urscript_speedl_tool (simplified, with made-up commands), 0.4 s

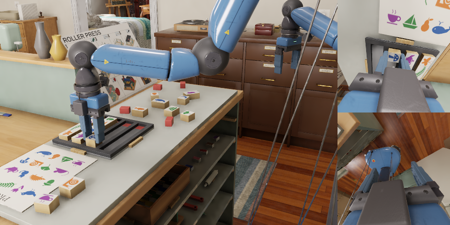R 454 350 1317, 0 100 0, 81 0 59, 94. L -218 402 849, 0 100 0, -88 0 48, 33. Base. Camera 456, -1 37 93, 100 3 0

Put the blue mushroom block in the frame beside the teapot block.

right: speedl(in_tool([0.000, 0.000, 0.000, 0.00, 0.00, 0.00]), a=5)
right: rq_move(0)
left: speedl(in_tool([0.013, 0.001, 0.013, -0.02, -0.01, 0.00]), a=5)
left: rq_move(125)
set_base([0.000, 0.000, 0.000])
